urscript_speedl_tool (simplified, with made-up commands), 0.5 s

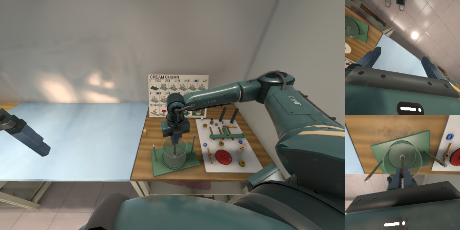R 11 438 319, 0 100 0, 97 0 24, 7. L -323 209 108, 0 100 0, -91 0 -42, 110. Base. Camera 1439, 0 66 75, 100 0 0

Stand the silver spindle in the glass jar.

right: speedl(in_tool([0.000, 0.000, 0.001, 0.00, 0.00, 0.00]), a=5)
right: rq_move(205)
left: speedl(in_tool([0.000, 0.000, 0.000, 0.00, 0.00, 0.00]), a=5)
left: rq_move(0)
set_base([0.000, 0.000, 0.000])
